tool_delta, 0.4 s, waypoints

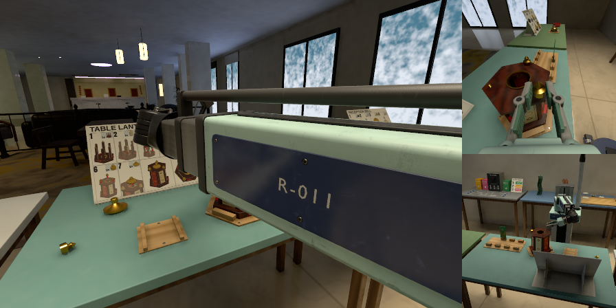R 5 136 578, 74 32 59, 63 0 -78, 24. Camera 365, 0 26 97, 100 2 0

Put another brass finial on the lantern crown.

R492499514504506499491
